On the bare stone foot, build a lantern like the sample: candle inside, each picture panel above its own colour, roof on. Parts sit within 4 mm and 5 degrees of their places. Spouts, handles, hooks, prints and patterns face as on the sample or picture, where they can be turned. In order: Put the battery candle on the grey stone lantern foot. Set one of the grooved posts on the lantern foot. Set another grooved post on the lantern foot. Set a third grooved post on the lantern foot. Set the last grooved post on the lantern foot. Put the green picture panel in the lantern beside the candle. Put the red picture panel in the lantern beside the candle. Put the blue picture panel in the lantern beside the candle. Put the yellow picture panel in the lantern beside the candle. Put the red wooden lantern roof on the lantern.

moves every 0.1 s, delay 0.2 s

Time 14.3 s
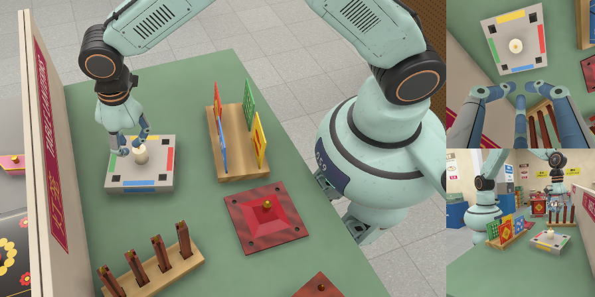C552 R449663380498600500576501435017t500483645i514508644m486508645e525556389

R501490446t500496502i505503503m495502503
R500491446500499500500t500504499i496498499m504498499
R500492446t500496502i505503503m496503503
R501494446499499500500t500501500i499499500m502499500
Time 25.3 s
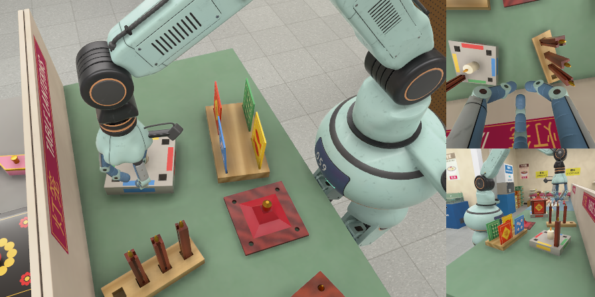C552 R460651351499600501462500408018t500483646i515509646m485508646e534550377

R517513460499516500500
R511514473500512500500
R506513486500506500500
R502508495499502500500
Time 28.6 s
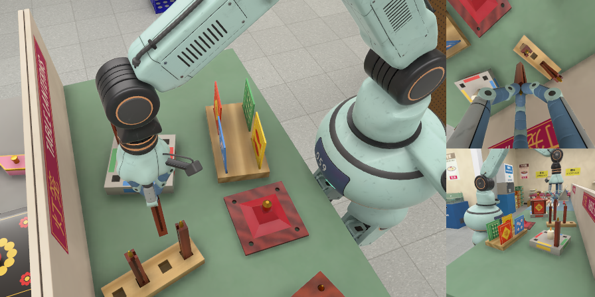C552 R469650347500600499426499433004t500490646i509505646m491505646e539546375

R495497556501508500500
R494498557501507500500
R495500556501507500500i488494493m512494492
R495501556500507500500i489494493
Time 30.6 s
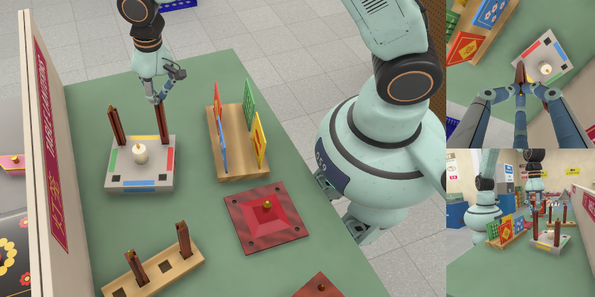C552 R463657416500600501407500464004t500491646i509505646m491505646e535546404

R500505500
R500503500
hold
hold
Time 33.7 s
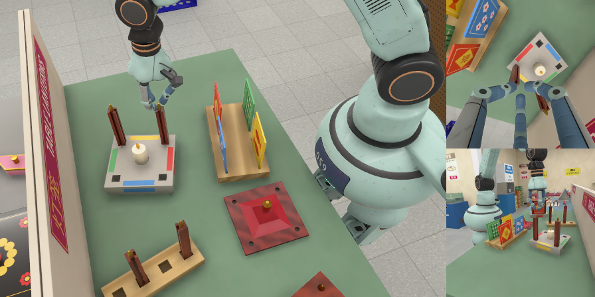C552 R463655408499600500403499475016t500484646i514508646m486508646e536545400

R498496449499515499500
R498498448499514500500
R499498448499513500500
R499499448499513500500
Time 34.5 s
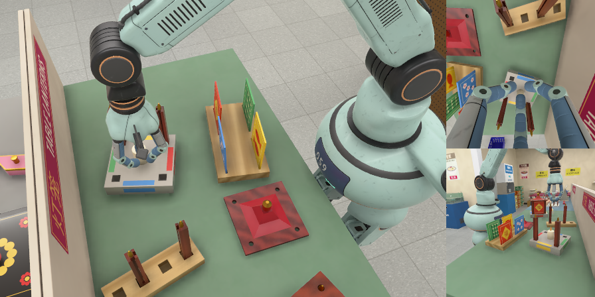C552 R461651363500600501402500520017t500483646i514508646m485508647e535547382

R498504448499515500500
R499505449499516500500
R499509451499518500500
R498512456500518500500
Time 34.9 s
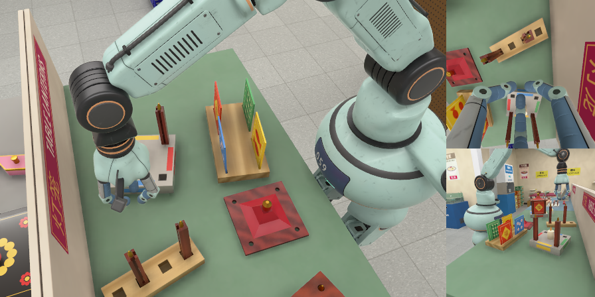C552 R460652340500600500408500540017t500483646i514508646m485508647e532553372

R499514471500513500500
R500513485499507501500
R500508495
hold
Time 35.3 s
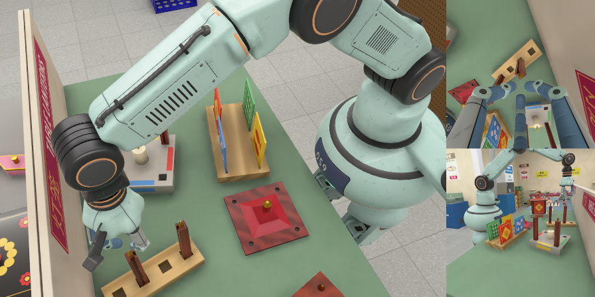C552 R459657322500600501421500561017t500483646i514508646m485508647e529561362

hold
hold
R500503500
R500507500
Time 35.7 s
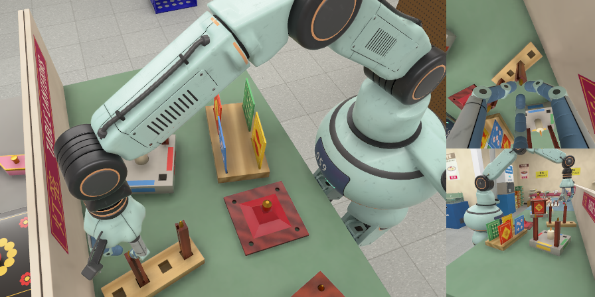C552 R459659320499600500422500563017t500483646i514508646m485508647e529562362

R500512501
R499515501t500505500i496498500m505497500
R500513500
R500509500t500505500
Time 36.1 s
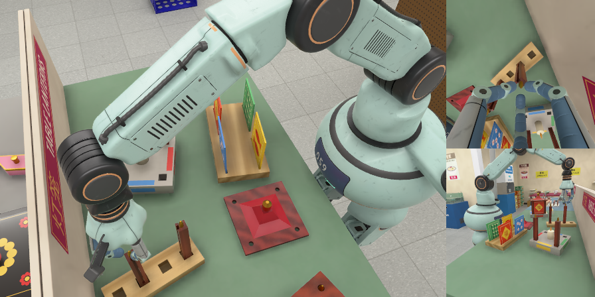C552 R459662321499600500422500562017t500483646i514508646m485508647e528563361

Rt500501500i499500500m502499499
R500502500t500505498i493496497m507496496
Rt500510495i487493493m514492492
R500500500t500514493i483490489m518490489
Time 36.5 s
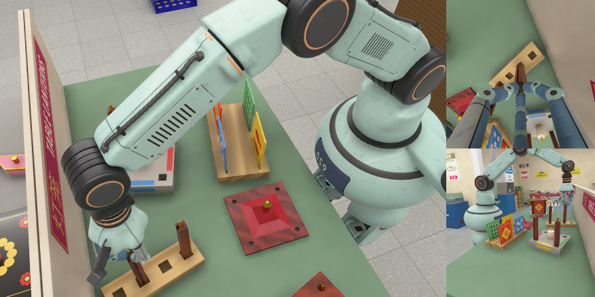C552 R459666321499600500422500562008t500488647i511506646m490506647e527565361

Rm516491490
Rt500511494i485492491
R500499500t500510495i486492492m513493492
R500494500i487493492
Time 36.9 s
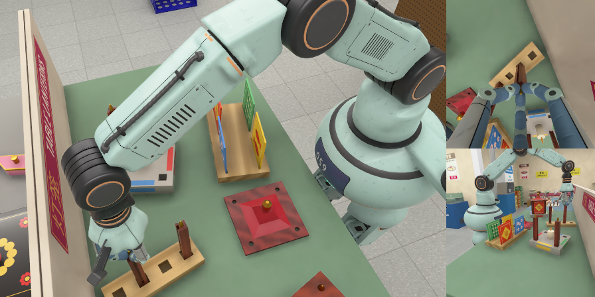C552 R459666321499600500422500562003t500490646i509505646m492504646e527565361

R500489500t500509495m512493492
R500481500i488493493m512494493
R500476502500499499500
R497476509500494499500
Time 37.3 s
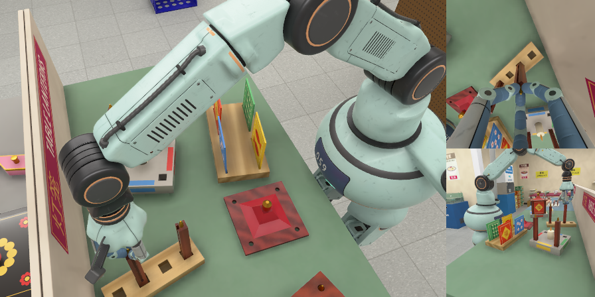C552 R459662321499600500422500562004t500490646i509505646m492504646e528564361

R493480517500488500500t500508495m511494493
R488484529500482500500
R484487540501478500500
R481491547501478500500t500510495i487493492m513493492
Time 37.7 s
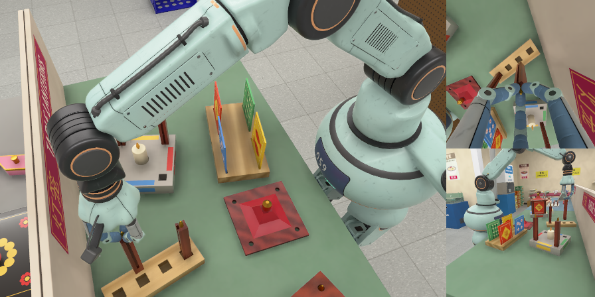C552 R457653326500600500415500552004t500490646i509505646m492504646e529560364

R480494550501479500500t500511495i485492491m514493491
R480496550500480500500t500511494i485492490m515492490
R480497550500480500500
R480500551501480500500i486492491m514493491
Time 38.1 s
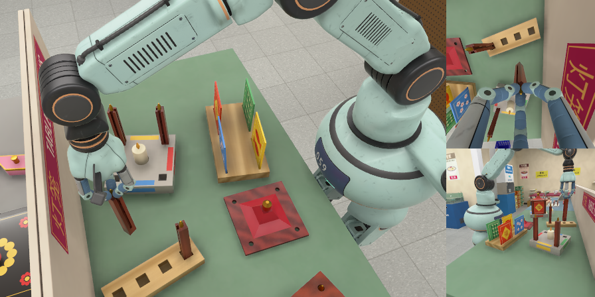C552 R449649346500600500402500522004t500490646i509505646m492504646e527558373

R480502551501479501500
R480504549501478501500
R482506546501478500500
R485510538501479500500
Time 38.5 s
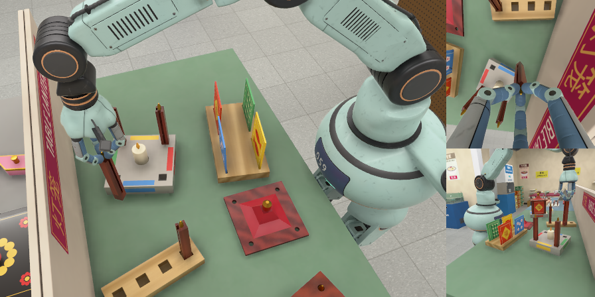C552 R440649368500600500400500491003t500490645i509505646m492504646e523560383

R489513528500482500500
R493513516500489500500
R497511507501495501500
hold
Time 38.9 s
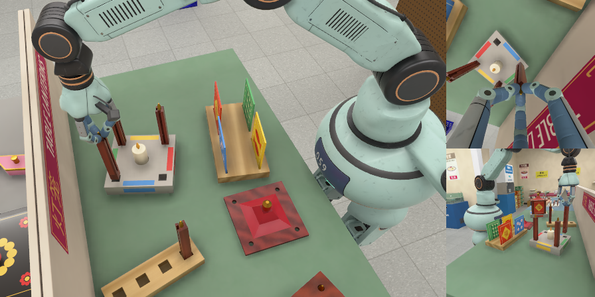C552 R435654383501600499407501463003t500490645i509505646m492504646e518565390

R500502500
hold
hold
R499502499
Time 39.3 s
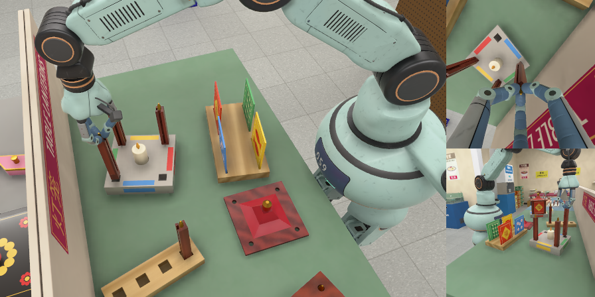C552 R434656384500600500408500461003t500490645i509505646m492504646e517566391

R498504499500501500500
R498506500
R499506500
R499506500
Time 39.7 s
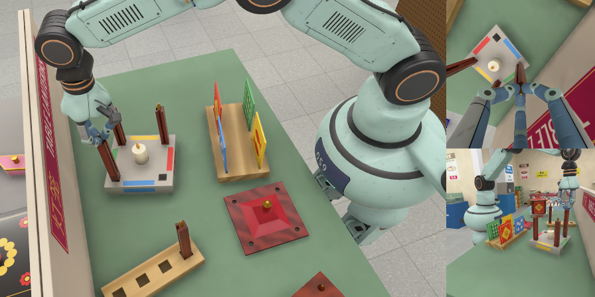C552 R434658384500600500408500462003t500490645i509505646m492504646e516567391

R500506500
hold
hold
hold
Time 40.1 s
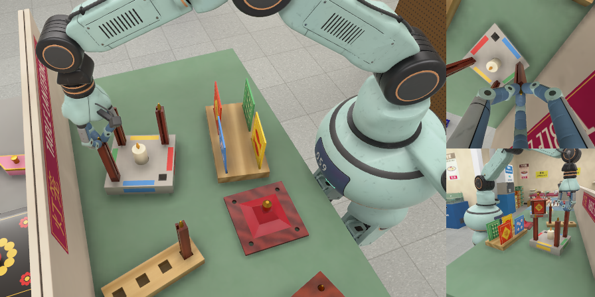C552 R433660384500600500408500462003t500490645i509505646m492504646e515568390

R500504501
R501507502
R501510503
R500512502t500510495i485491491m515492491
R500513501
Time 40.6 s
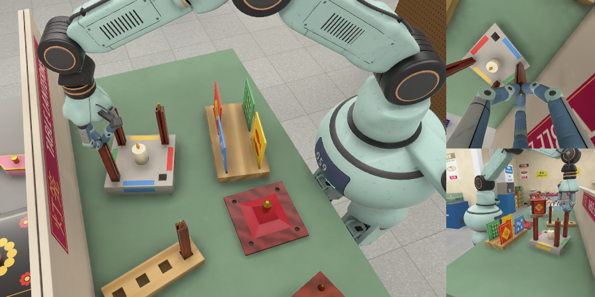C552 R434661385500600500408500462003t500490645i509505646m492504645e515568391

R500513500
R500512500
R500512500
R500513500
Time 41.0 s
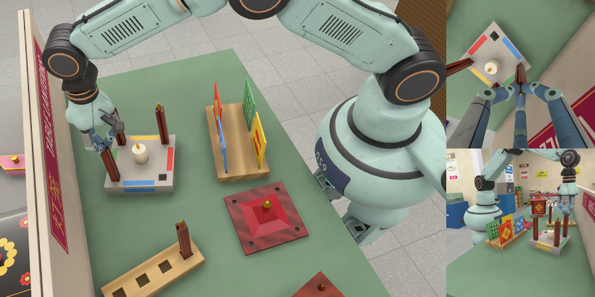C552 R434665385500600500408500462003t500490645i509505645m492504646e514569391

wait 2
R500510500t500511494i485491490m515491490
R500506500t500508496i488493493m512493493
R500503500t500503499i496498498m504498498
R500500500t500499500i501500500m499501500
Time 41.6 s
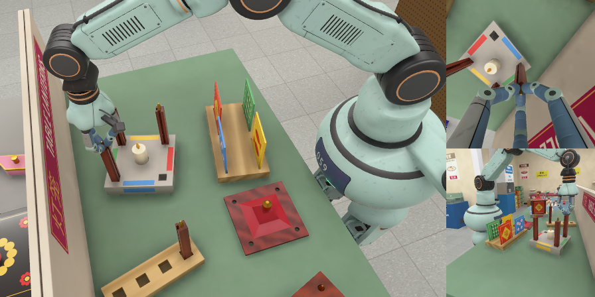C552 R434665385499600500408499462003t500491645i509505645m492504645e514569391

R500499500t500497500i503502500m497502500
Rt500496500i503502500m497502500
hold
Rm497502500
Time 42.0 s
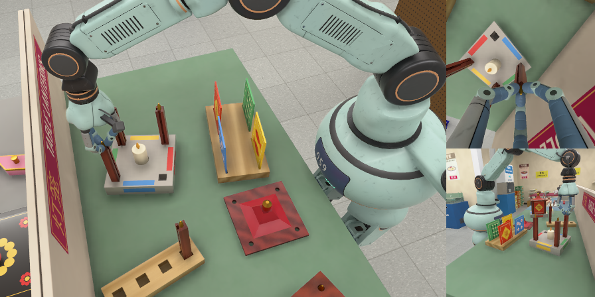C552 R434664385500600500408500462007t500489646i511506646m491505646e514569391

R500499500t500498500i501501500m497502500
R500491500t500498501i501501501
R502483499t500498501i502501501m498501501
R509478492500497500500
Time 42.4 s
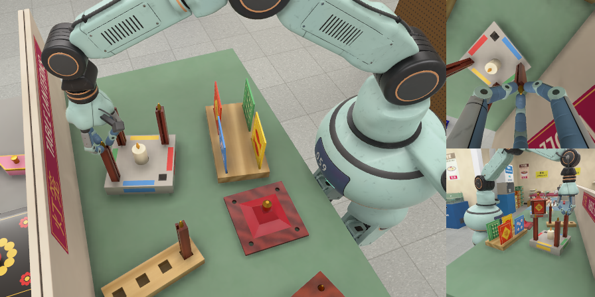C552 R434664385500600500408500462014t500485646i513508646m487508646e515569391

R517477483500494500500t500499500
R527480471500493500500
R536487463500492499500
R540492460500491499500
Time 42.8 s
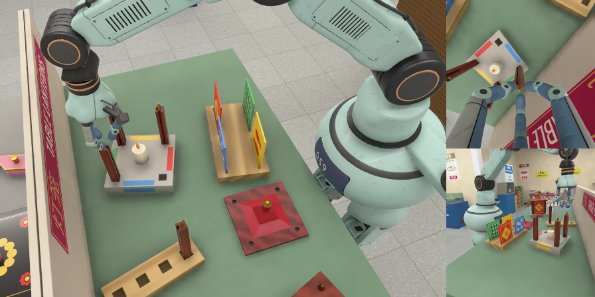C552 R439654380499600500410499457017t500483646i515508647m486508647e519563389

R540495459500492500500
R540497459499493500500
R540499460499493499500
R540501460500492499500
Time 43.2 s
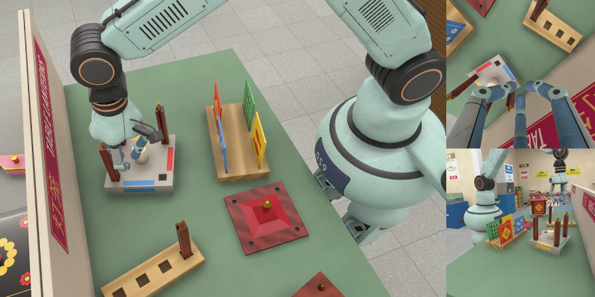C552 R456651362499600501416499446018t500483646i515508647m486508647e531551383

R539504460500492499500
R537508461499492499500
R535512465499491499500
R524516476500493500500
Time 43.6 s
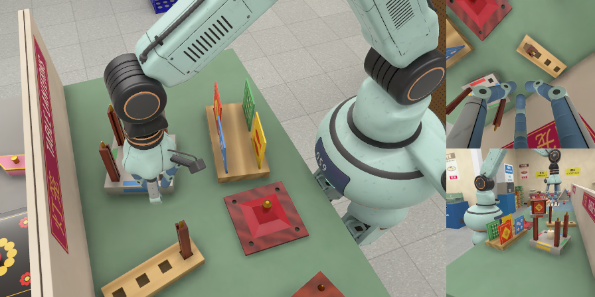C552 R473652345499600500423500437018t500483646i515508647m486508647e540545377

R512516487500496500500
R504510495
hold
hold
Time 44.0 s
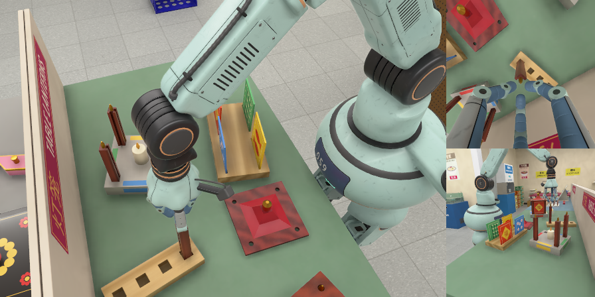C552 R482658336499600500429500430018t500483646i515508647m486508647e544544372

R500504500
R500508500
R501512500
R501514500t500504500i496497500m504497500
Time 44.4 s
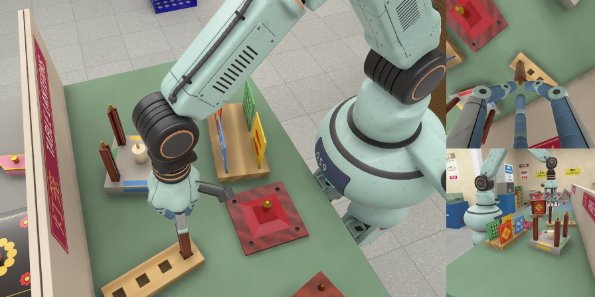C552 R482659336500600500428500430018t500483646i515508647m486508647e543545371

R500512500
R500509500t500504500i495497500m505497500
R500505500i498499499m502499499
Rt500506498i492496496m508496496
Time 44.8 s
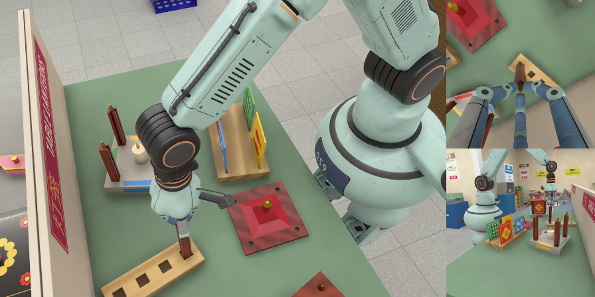C552 R482665336500600500428500430011t500486646i512506647m488506647e541547370

Rt500512494i485492490m515492490
Rt500515492i480489487m520489487
Ri482490488m518490488
hold
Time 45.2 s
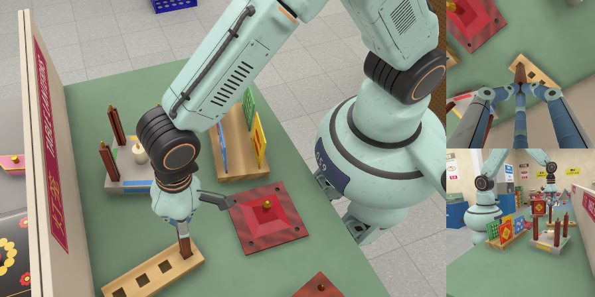C552 R482665336500600500428500430004t500490646i509505645m492505645e540547370

R500499500m517490489
R500495500
R500489501i483491489
R500481501
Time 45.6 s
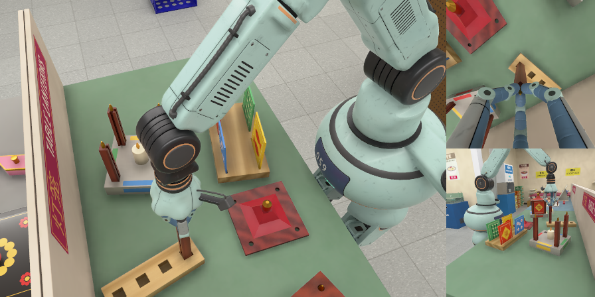C552 R482665336500600500428500430003t500490646i508504645m492504645e540547370

R499476502500501500500
R497476507500503500500
R494479515500506499500
R490483528500509499500t500512493i484491490m516491489
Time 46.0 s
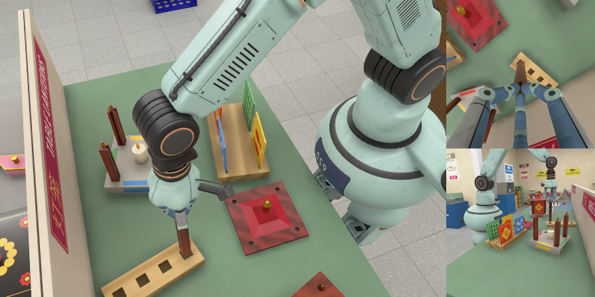C552 R482657337499600500428499431003t500490646i508505645m492504645e544544372

R486486539500511500500
R484490545500511500500
R483494548500511500500
R481498550501511500500
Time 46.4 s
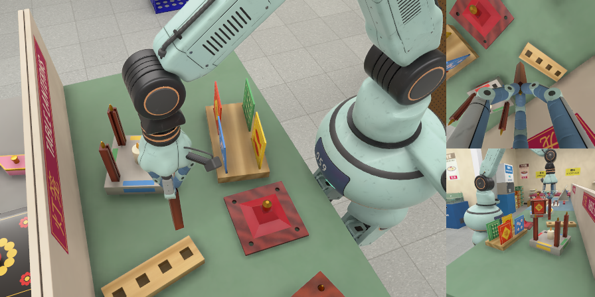C552 R477649350500600499419500442003t500490645i508505645m492504645e545541378

R481500549501511500500
R482503548501511500500
R483506545501511500500
R487511536500511500500
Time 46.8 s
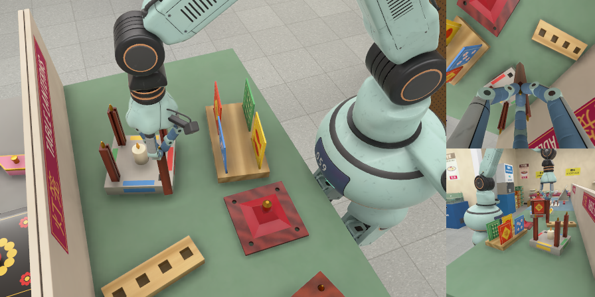C552 R469649371500600499410500456003t500490645i508505645m492505645e543541386

R490514526500509501500
R494513515501505501500
R498511507501502500500
R500506501
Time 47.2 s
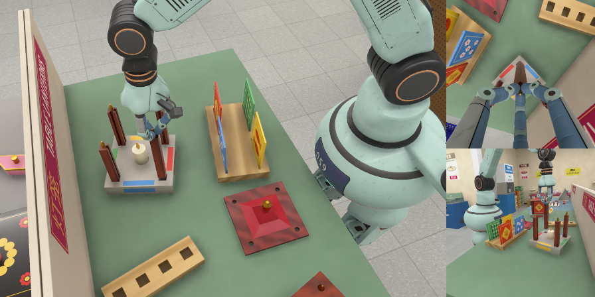C552 R464654386500600499405500469003t500490645i508505645m492504645e538544391

hold
hold
R501502498
R501505497
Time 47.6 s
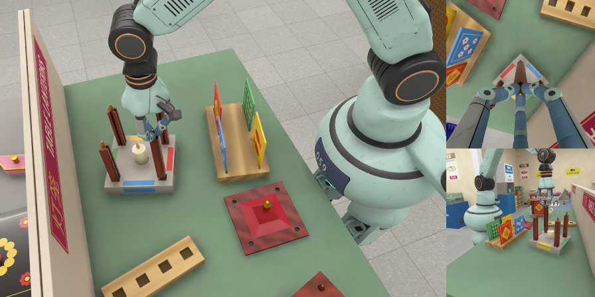C552 R464656386500600500405500470003t500490645i508505645m492504645e536545392

R501506498
R500507499
R500507499
R500506500
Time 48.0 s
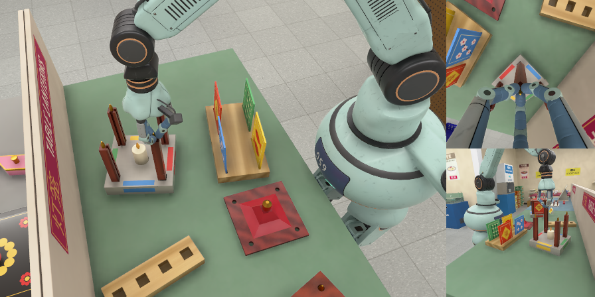C552 R464658386500600500405500470003t500490645i508505645m492504645e536546391

hold
R500502500500501500500
hold
hold
